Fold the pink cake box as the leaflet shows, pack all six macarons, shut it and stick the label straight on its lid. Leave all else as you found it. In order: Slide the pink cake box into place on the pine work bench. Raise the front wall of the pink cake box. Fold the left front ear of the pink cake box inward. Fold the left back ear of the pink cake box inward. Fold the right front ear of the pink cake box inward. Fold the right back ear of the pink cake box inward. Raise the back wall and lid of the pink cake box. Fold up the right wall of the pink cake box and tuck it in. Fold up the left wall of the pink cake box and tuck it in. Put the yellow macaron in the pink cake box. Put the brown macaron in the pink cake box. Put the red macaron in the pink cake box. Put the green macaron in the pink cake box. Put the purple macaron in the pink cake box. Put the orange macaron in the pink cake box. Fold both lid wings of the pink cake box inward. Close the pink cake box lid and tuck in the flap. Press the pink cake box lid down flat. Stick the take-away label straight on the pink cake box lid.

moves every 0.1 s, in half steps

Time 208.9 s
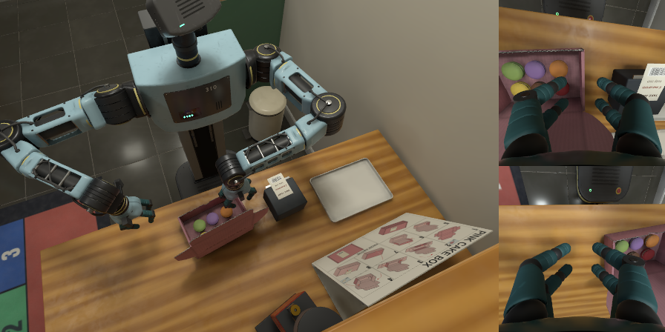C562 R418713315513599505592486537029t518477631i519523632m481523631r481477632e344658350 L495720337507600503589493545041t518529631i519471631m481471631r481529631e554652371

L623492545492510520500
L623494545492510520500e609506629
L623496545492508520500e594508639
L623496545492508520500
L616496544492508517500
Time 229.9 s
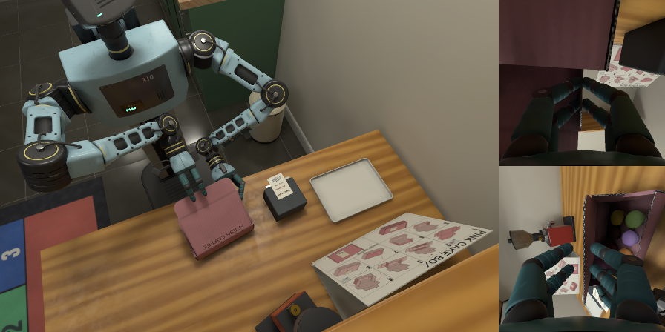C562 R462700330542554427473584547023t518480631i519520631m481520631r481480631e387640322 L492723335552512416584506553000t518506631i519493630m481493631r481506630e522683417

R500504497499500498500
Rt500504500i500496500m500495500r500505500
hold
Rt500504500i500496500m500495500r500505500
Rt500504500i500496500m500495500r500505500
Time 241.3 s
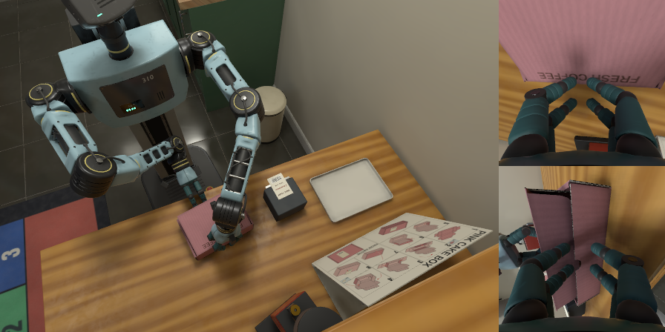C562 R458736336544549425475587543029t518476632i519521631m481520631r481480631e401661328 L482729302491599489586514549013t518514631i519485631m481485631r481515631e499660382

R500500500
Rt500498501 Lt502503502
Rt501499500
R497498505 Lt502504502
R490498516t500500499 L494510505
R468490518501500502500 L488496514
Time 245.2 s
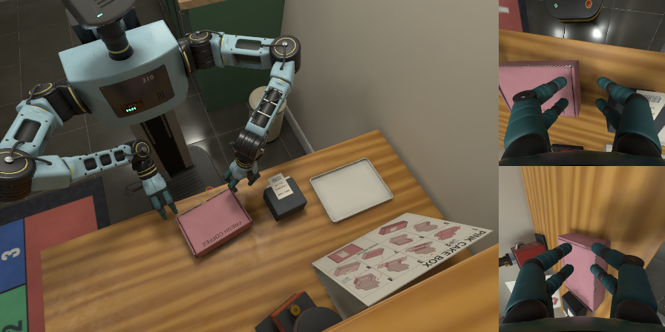C562 R435722324536570439465571561026t518479631i519521631m481521631r481479631e368639317 L494718349488599493586514548042t519529631i519471631m481471631r481529631e527648423

R498464501e500466500 L498462501e499462498
R498448501e497452500 L498446501e499448498
R497440503e496446501 L497440503e499446498
R498442501e497446500 L497442503e499448498
R498454501e503452497 L498454501e499452496
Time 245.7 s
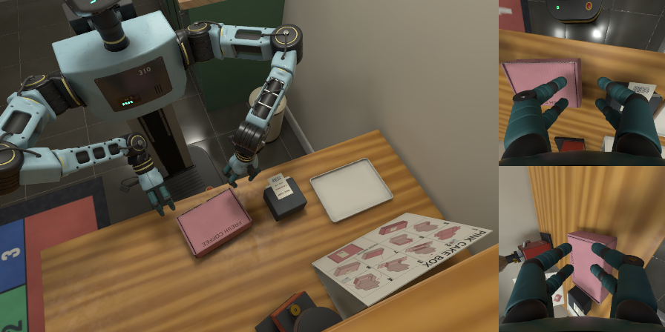C562 R435712324536570439465571561026t518479631i519521631m481521631r481479631e367630317 L494708349488599493586514548042t519529631i519471631m481471631r481529631e527638423

R498472501e506468498 L498472501e499464496
Re504486499
hold
hold
R500498490512512498500t500506500i500495500m500495500r500505500 L503502507497510490500t500495500i500505500m500505500r500495500
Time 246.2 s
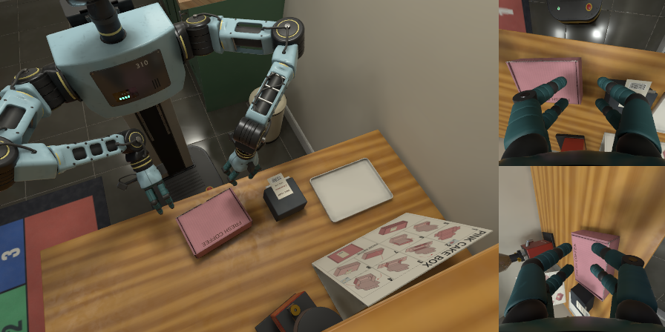C562 R435708324536570439465571561026t518479631i519521631m481521631r481479631e368626317 L494705349488599493586514548042t519529631i519471631m481471631r481529631e527634423

R499500480520524497500 L508506514492520478500t500496500i500503500m500503500r500497500
R500502472529532495500t500506500i500495500m500495500r500505500 L512510518491526469500t500495499i500507499m500507499r500493499
R499504467532536495500t500503499i500497499m500497499r500503499 L513512520490528465500t500495500i500504500m500505500r500495500
R501504466532536495500t500506498i500491497m500491497r500509497 L513512520490528465500t500495500i500505500m500505500r500495500
R502502468532536495500t500501500i500498500m500498500r500502500 L513512520490528465500t500496500i500504500m500504500r500496500
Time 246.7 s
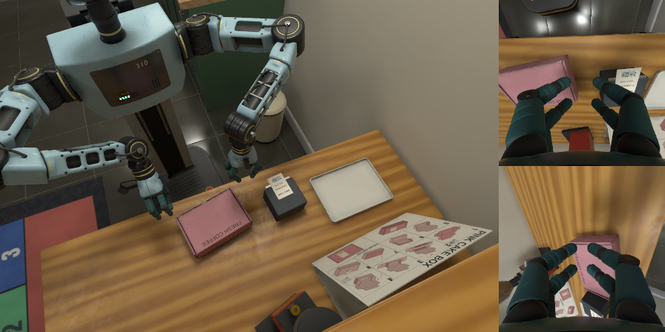C562 R435709318526581447482558579011t518487631i519514630m481514630r481486630e363627316 L497707352507599487595498532028t519522631i519478631m481478631r481522631e528633425

R501502469533536494500 L515512522488528466500t500496500i500504500m500504500r500496500
R501502469533534494500t500498501 L515512522488528466500t500496499i500505499m500505499r500495499
R499502467533534494500 L515510522490528465500t500499500i500502500m500502500r500498500
R499504467532534495500 L513510520490530465500t500496499i500505499m500505499r500494499
R501504466532536495500r500499500 L515512519490530465500t500501500i500499500m500499500r500501500
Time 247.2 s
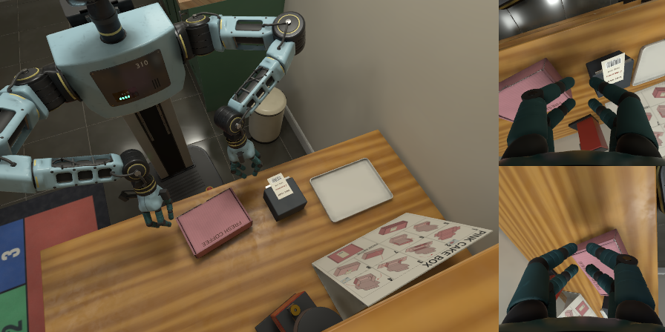C562 R436710312517591463506537593011t518486631i519514631m481513631r481487631e358630315 L501709356528593476596475513018t519517631i519483630m481483630r481517630e528633428

R501504466532536495500 L515512519491528466500i500499501m500499501r500501501
R501502466531536493500 L516512520491528466500t500502501m500498501r500502501e507522518
R499502467531536493500 L517512517488528466500e506534521
R499504467531536493500 L517514517488528466500e507540525
R499504467532534495500 L517514515488528466500e508546532
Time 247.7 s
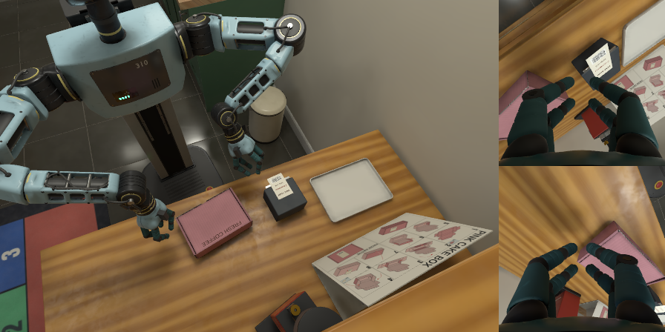C562 R436712305512597481533514593011t518486631i519514631m481514631r481486631e356634314 L505712359543582462587452496020t519518631i519482631m481482631r481518631e530638432

R501504466532534495500 L518514516490528465500e508544535
R499504467532534495500e503518497 L520512515490528465500e504544540
R499504467531536493500 L518512516488528466500e502538544
R499506470531534493500 L518514519488530466500e499536550
R498502478522524495500 L516514520488530466500e497536557
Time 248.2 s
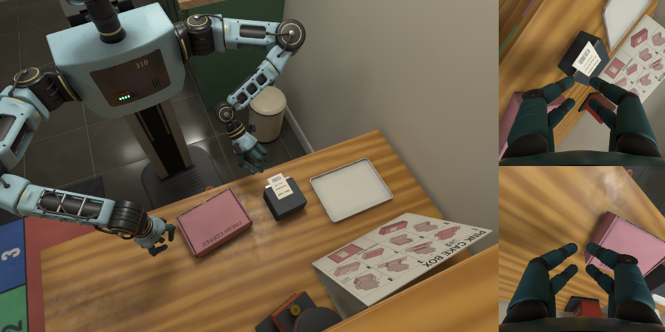C562 R436713298514599502556491582011t518486631i519514631m481514631r481486631e357638314 L510715362552566446570431483020t519518631i519482631m481482631r481518631e530647441

R498500488 L518514522488528466500e495534561
L519512523487528464500e492530563
L519512526487528464500e489524563
L517512527488530463500e486518563
L515514529490530465500e485512561
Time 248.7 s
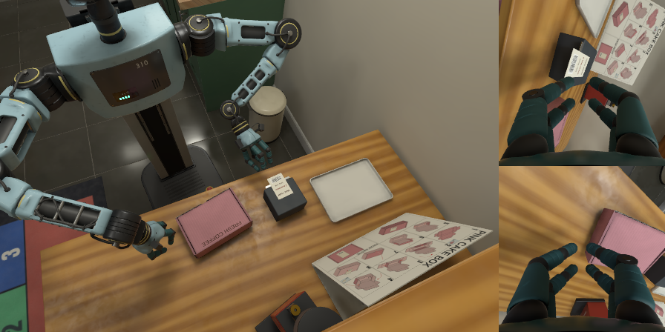C562 R436713296515599506560486579011t518486631i519514631m481514631r481486631e357639314 L514718366553547430546414477020t519518631i519482631m481482631r481518631e528653455

L514514527490530465500e486506550
L514514527488528466500e487504544
L513514526488528466500e489502537
L513514523489528468500e490502529
L509508518492520478500
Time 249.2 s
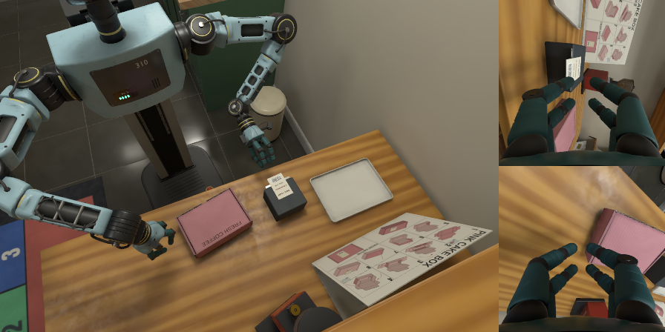C562 R436713296515599506560486579011t518486631i519514631m481514631r481486631e357639314 L517720371546528416517404477020t519518631i519482631m481482631r481518631e525654464

L503504510496512488500
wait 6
L497498500
hold
hold
L497498500
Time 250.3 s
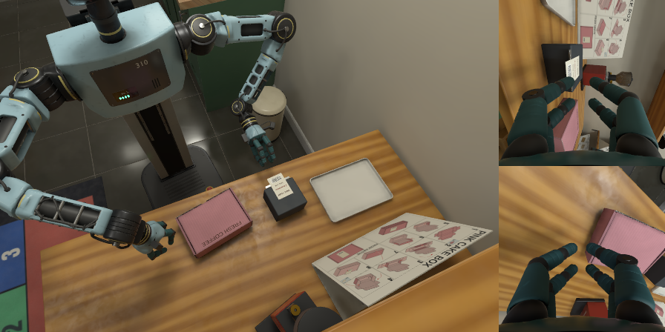C562 R436713296515599506560486579011t518486631i519514631m481514631r481486631e357639314 L518721372543524413511403478020t519518631i519482631m481482631r481518631e525654465

hold
hold
L512528483
L526554466500502497500
L532558456
L527542457
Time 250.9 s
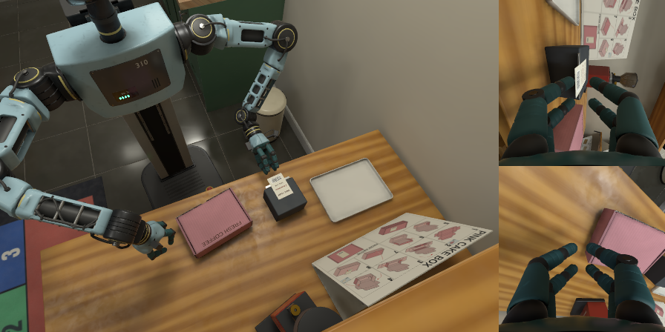C562 R437713296515599506560486579011t518486631i519514631m481514631r481486631e357639314 L522729367543524413510403479020t519518631i519482631m481482631r481518631e526658458

L521524462
L515514467
L509506480
hold
L500500497
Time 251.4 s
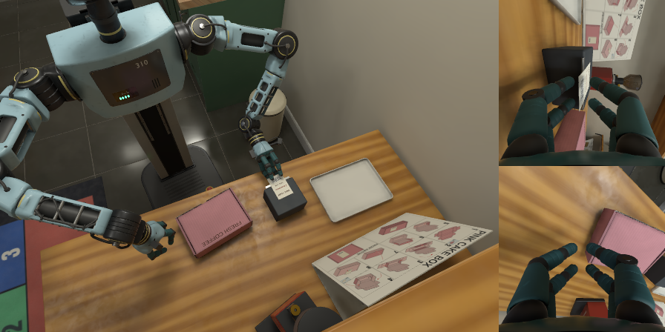C562 R436713296515599506560486579011t518486631i519514631m481514631r481486631e357639314 L525731361543524413510403478020t519518631i519482631m481482631r481518631e527661453

Lt500494500i500506500m500505500r500495500
hold
Lt500494500i500506500m500505500r500494500
Lt500494500i500506500m500505500r500494500
Lt500494500i500506500m500505500r500495500
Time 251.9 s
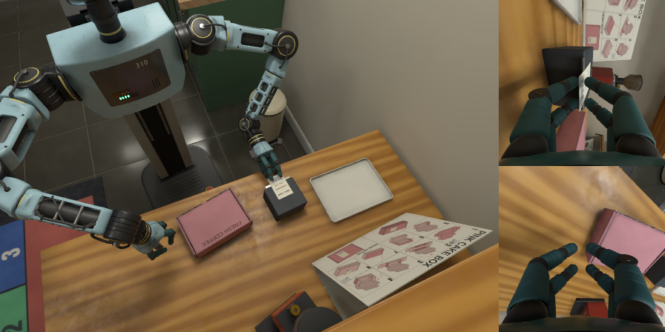C562 R436713296515599506560486579011t518486631i519514631m481514631r481486631e357639314 L525731361543524413510403478004t519510631i519489631m481488631r481511631e527661453

Lt500494500i500506500m500505500r500494500
Lt500495500i500506500m500505500r500494500
Lt500499500m500505500
Lt500496498i500506497m500504498r500496498
Lt500493496i500510494m500508495r500492495
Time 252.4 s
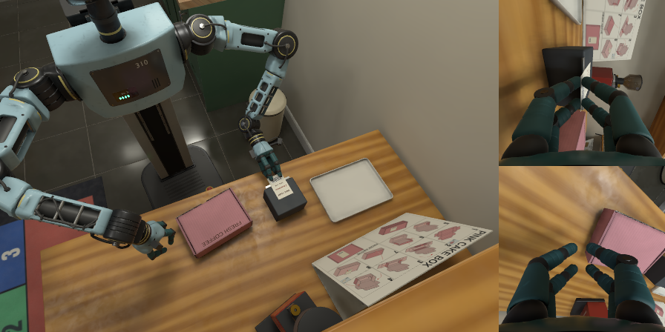C562 R436713296515599506560486579011t518486631i519514631m481514631r481486631e357639314 L525731361543524413510403478000t519506632i519493632m481493631r481507632e527661453

Lt500491495i500512493m500510494r500489493
Lt500492496r500490494
Lm500509496r500490496
L498490501t500493497r500491496
L499474498
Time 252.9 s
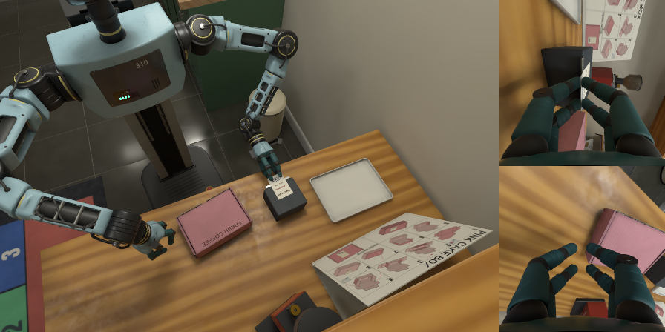C562 R436713296515599506560486579011t518486631i519514631m481514631r481486631e357639314 L525731361543524413510403478000t519505631i519494631m481494630r481506630e527661453

L500454497
L499438496
L494428492
L485422484
L459434471
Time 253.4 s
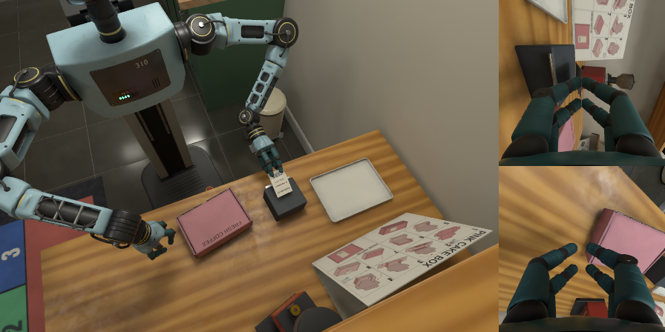C562 R436713296515599506560486579011t518486631i519514631m481514631r481486631e357639314 L524717359543525413510403478000t519506631i519494631m481494630r481506630e527655459

L425458458e511510453
L396482445e513532408
L381494439e507546381
L377498437e494554371
L376500438e482556369
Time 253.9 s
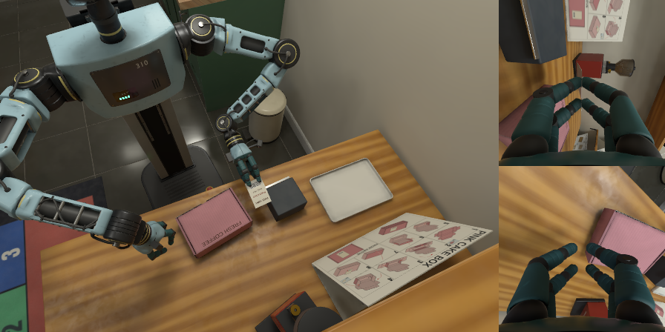C562 R436713296515599506560486579011t518486631i519514631m481514631r481486631e357639314 L502714346543524413510403478000t519506631i519494631m481494630r481506630e528662442

L376504438501500502500
L374510439501498502500
L377516440504494502500
L377524440505490503500
L378528441507488505500e401564387
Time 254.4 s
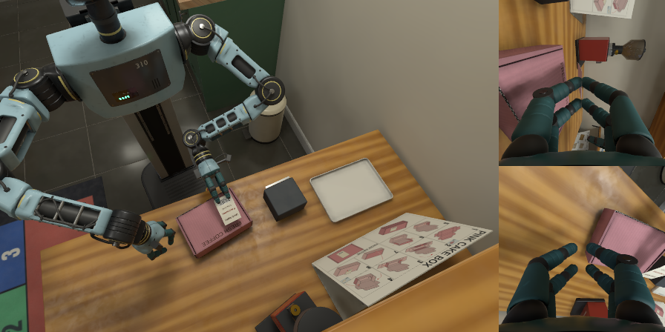C562 R436713296515599506560486579011t518486631i519514631m481514631r481486631e357639314 L477717333546527415512404477000t519506631i519494631m481494630r481506630e517676415

L378532441508486504500
L400526452507488505500
L437516473505494503500
hold
hold
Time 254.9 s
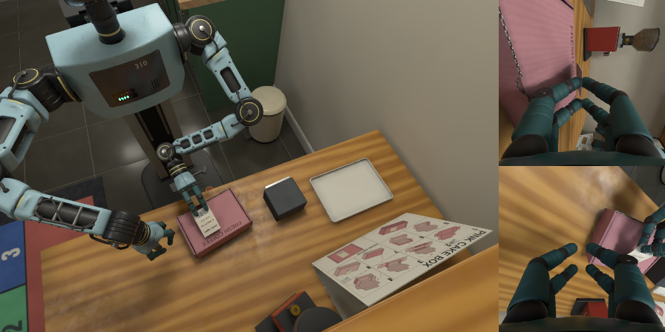C562 R436713296515599506560486579011t518486631i519514631m481514631r481486631e357639314 L461722325551531420516405474000t519506631i519494631m481494630r481506630e500685400

L501500502
hold
hold
hold
hold
L503500503
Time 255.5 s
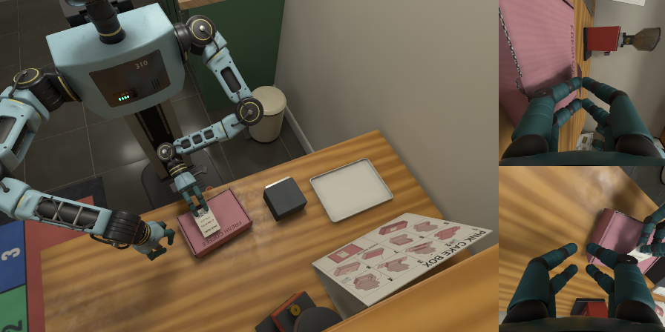C562 R436713296515599506560486579011t518486631i519514631m481514631r481486631e357639314 L461722325551531420516405474000t519506631i519494631m481494630r481506630e500685400

hold
L503500503
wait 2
Lm500507497
hold
R507500505 L501500502
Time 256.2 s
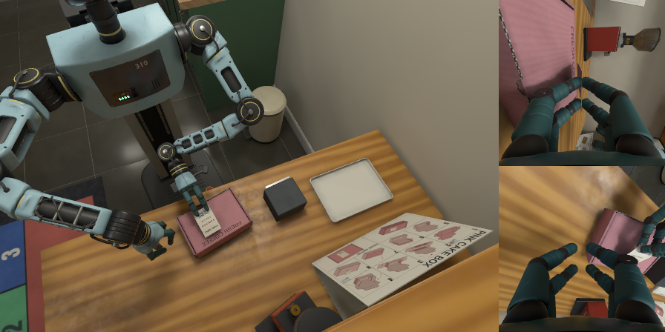C562 R436713296515599506560486579011t518486631i519514631m481514631r481486631e357639314 L462722325551531419516405474000t519506631i519494631m481494630r481506630e501685400

R538510516497494503500 L504512499505500503500
R574522528493488503500 L509524498511500507500
R600532538489482506500 L509526498520500512500
R611534542489480506500e619520517 L507520499527500517500
R613534545488480504500e624522526 L503512500531502519500
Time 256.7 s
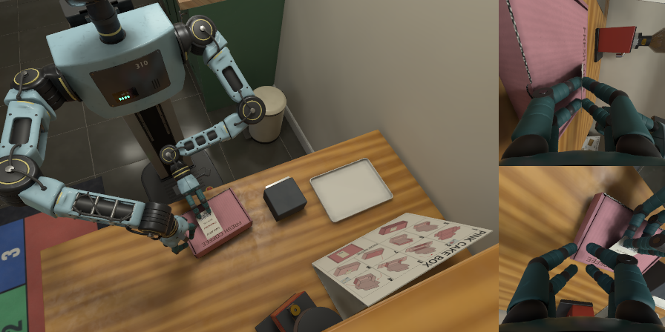C562 R453719302511599502552492585011t518486631i519514631m481514631r481486631e372642315 L463727324548544424523410462000t519506631i519494631m481494630r481506630e502685401

R613532545488480504500e621524539 L501508502529502517500
R612534543488480504500e621530552 L498504501521500514500
R605534541490480503500
R575540532491486502500
R539546520
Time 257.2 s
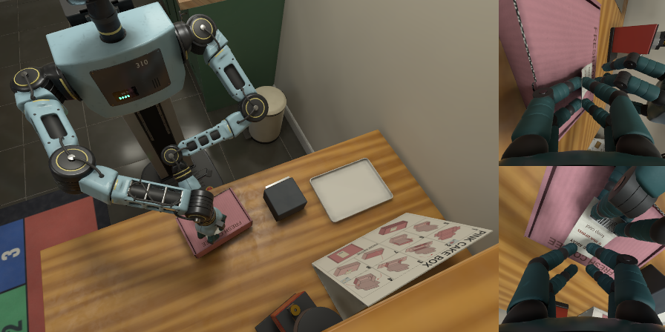C562 R474727310507600497540500591011t518486631i519514631m481514631r481486631e397649325 L463728324544556430529417452000t519506631i519494631m481494630r481506630e503683401

R512542508
R500534503
R496520501
R496514501
hold
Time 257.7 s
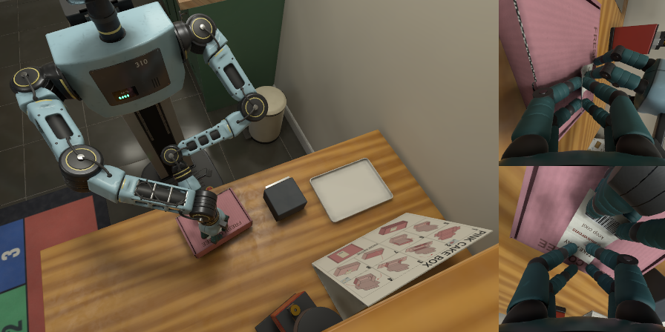C562 R475731310508600497540500592010t519486631i519513630m481514631r481486631e399652327 L463728324544556430529417452000t519506631i519494631m481494630r481506630e503683401

hold
Ri500502502 Lt500494498i500509496m500506498r500493497
Rt500499500 Lt500498499i500503499m500502499r500498499
Lt500501500i500499500m500499500r500501500
Ri500503502 Lt500503500i500497500m500497500r500503500
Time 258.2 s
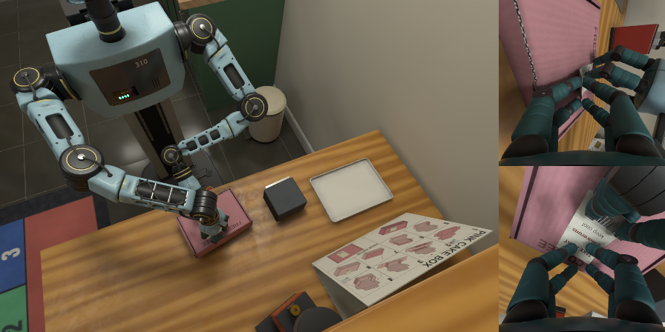C562 R475731310507600497540500592010t518486631i519513630m481514631r481486631e399652327 L463728324544556430529417452000t519507631i519492631m481492631r481507631e503683401

Lt500505500i500495500m500495500r500505500
Ri500504503 Lt500509500i500491499m500491500r500509500
Rt500499501 Li500492499m500494500r500507500
Li500494499
hold
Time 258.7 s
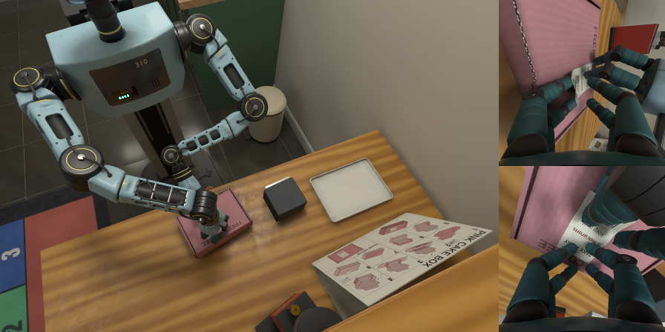C562 R475731310507600497540500592010t518486631i519513631m481514631r481486631e399652327 L463728324544556430529417452019t519516631i519480631m481485631r481515631e503683401

Li500500499
Ri500505502 L498498504
L496498508i500502499
L493498513i500503499
Rt501498501 L489498519i500504499
